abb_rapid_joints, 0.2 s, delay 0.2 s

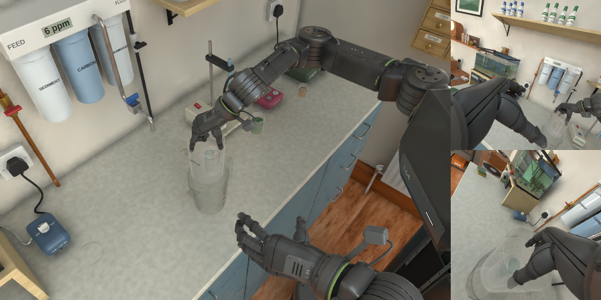R joints 82 55 -78 108 58 -69 50, 574 -213 262, 4 1 -100, 99 10 4, 45, tips 13 0 106, 13 77 107, 6 37 62, -8 34 55, -18 33 50. L joints 39 46 -12 134 69 -64 78, 462 105 433, 10 -89 -45, -99 -3 -16, 81, tips 13 10 103, 18 -89 104, 3 -89 105, -11 -90 102, -24 -88 86. Torso joints 817. Camera 550 381 923, -3 -66 -75, -100 5 0
T_ROB_R: MoveAbsJ [81.6,55.1,-77.8,107.8,57.6,-69.4,49.9], vmax, fine, tool0;
T_ROB_R: g_MoveTo 44.7;
T_ROB_R: Set_thumb [13.2,-0.2,105.9];
T_ROB_R: Set_index [13.1,77.4,106.9];
T_ROB_R: Set_middle [5.7,36.8,62.3];
T_ROB_R: Set_ring [-8.1,33.6,55.0];
T_ROB_R: Set_little [-18.0,33.1,50.2];
T_ROB_L: MoveAbsJ [38.9,46.5,-12.1,133.6,68.5,-63.7,77.6], vmax, fine, tool0;
T_ROB_L: g_MoveTo 80.6;
T_ROB_L: Set_thumb [12.6,10.3,103.3];
T_ROB_L: Set_index [17.8,-89.0,104.3];
T_ROB_L: Set_middle [3.3,-89.5,105.3];
T_ROB_L: Set_ring [-10.6,-90.1,102.1];
T_ROB_L: Set_little [-23.6,-87.9,85.7];
Set_torso [816.6];

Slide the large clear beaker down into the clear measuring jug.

T_ROB_R: MoveAbsJ [81.2,55.9,-77.8,108.3,57.5,-69.4,50.4], vmax, fine, tool0;
T_ROB_R: g_MoveTo 80.0;
T_ROB_R: Set_thumb [16.2,-37.2,86.9];
T_ROB_R: Set_index [14.1,115.4,86.0];
T_ROB_R: Set_middle [5.6,36.8,62.4];
T_ROB_R: Set_ring [-8.2,33.8,54.4];
T_ROB_R: Set_little [-17.8,33.2,50.2];
T_ROB_L: MoveAbsJ [38.9,46.5,-12.1,133.7,68.4,-63.7,77.7], vmax, fine, tool0;
